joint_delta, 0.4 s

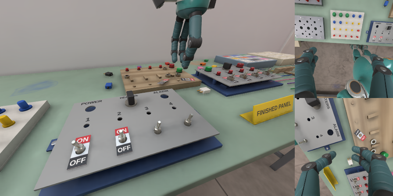R joints 88 67 -66 111 95 -91 79, 437 -200 117, 0 1 -100, 96 -27 0, 38, tips 0 -28 145, 12 27 147, -12 27 147. L joints 16 138 24 103 -37 99 -59, 306 315 391, 0 0 -100, 0 -100 0, 126, tips 0 75 145, 12 -74 147, -12 -74 147. Torso joints 471. Base. Head -18 33. Camera 192 -27 182, 80 -26 -55, -30 -95 0

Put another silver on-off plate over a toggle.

R502527481436502512831501t500500500i500500500m500500500 L498501500500500499499500 E500499
